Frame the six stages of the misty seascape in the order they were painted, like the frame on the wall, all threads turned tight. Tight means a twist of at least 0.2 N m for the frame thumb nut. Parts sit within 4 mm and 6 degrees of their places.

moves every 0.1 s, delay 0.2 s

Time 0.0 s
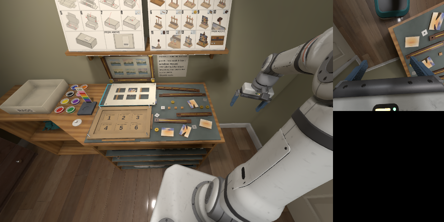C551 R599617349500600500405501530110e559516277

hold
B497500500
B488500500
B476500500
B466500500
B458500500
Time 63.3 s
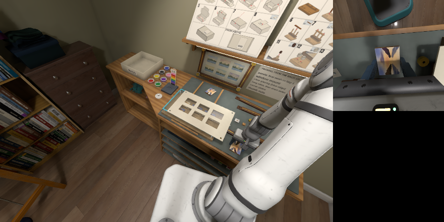C551 R603672320499600499418500557057e580528293

R500500500500500500507
hold
hold
R500498500
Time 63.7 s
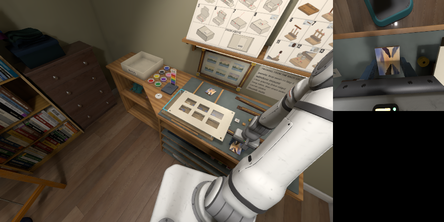C551 R603672320499600499418500557064e580528293

R501491501
R504484505500500500508
R515484521500501500500
R527489539501502499500
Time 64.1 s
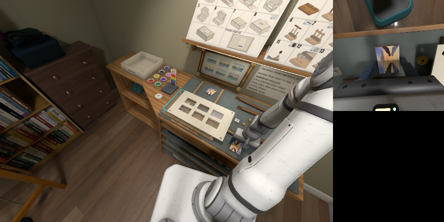C551 R603669321499600499418500557064e580527292

R534494549502502499500
R537496552502503498500
R537497553503504498500
R537497554503504498500
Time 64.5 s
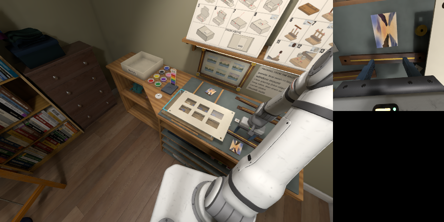C551 R616665337501600501420500560072e581529295

R536497555503504498500
R532497556503504497500
R520496559503504497500
R504496561503504497500
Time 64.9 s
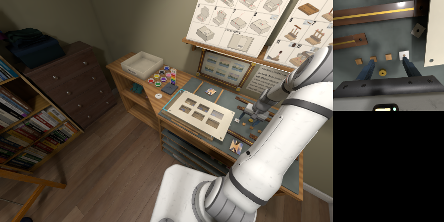C551 R632663361504600504424500564072e588538306

R486497559503504497500
R471497556503504498500
R463496553503504498500
R461497552503504497500
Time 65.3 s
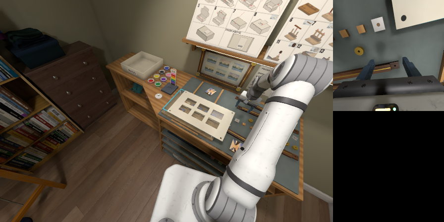C551 R631662387508599507428501569072e588548318

R461497551503504497500
R461497551503504498500
R461497551503504498500
R461498550503503498500
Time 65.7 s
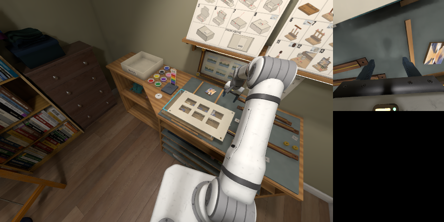C551 R614660410513599510432501574072e578555328

R462498549502502498500
R466499545501502499500
R478507530501501500500
R490514513
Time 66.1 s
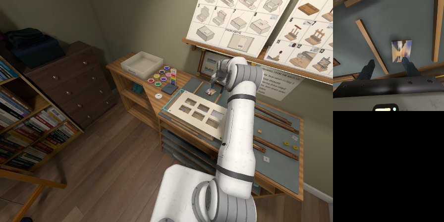C551 R597659432516598512436501577072e569567339

R498509503
R500503501
hold
hold
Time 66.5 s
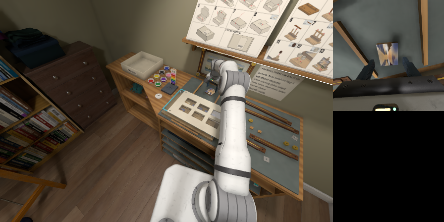C551 R593663438516598513436501577072e565576344

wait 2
R500504499
R500508499
R500512500
R500514500
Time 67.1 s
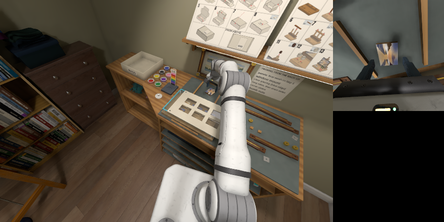C551 R593664438516598513436500577072e566577345

R500513500
R500509500
R500504499
hold
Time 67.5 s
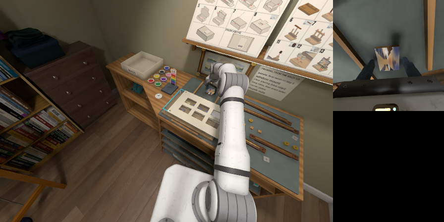C551 R593670438516598513436500577072e566579345

hold
R500500500500500500477
hold
hold
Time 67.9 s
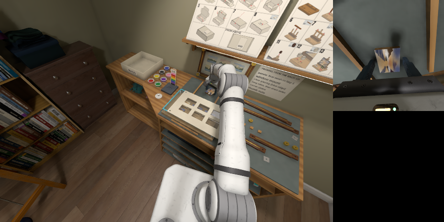C551 R593671438516598513436500577072e566580346

hold
hold
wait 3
R500491500
R502483497
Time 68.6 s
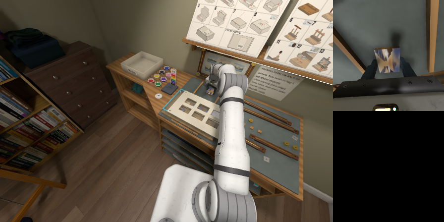C551 R593671438516598513436500577057e566580346

R511478485500502500500
R522478472500506500500
R532485461500513500500
R537494455500520500500
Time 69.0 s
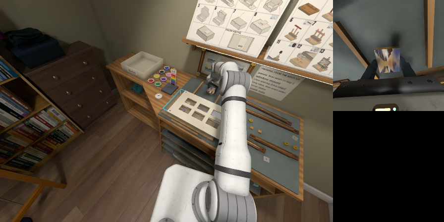C551 R595665435517598513437501578057e567574343

R538498453500524500500
R538498452499526500500
R539498452499526500500
R539498452499526500500
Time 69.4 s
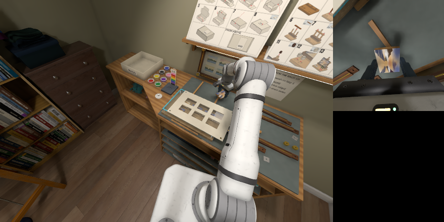C551 R610661417519598509460500592057e573560334

R539498452500527500500
R538498452500526499500
R538498453499526499500
R538498453499526500500
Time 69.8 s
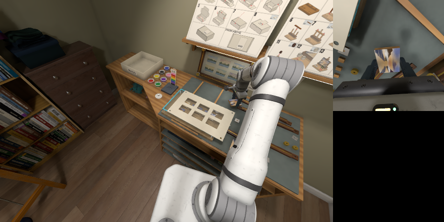C551 R627661395521598500500500600057e581553325

R539498453500526500500
R538498453500524500500
R536499455500519500500
R532502461499513500500
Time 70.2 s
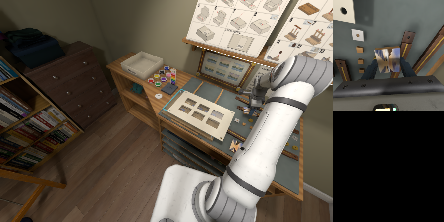C551 R644660375520598492539500592057e590549317

R520508475499507500500
R508513489
R502510498
hold
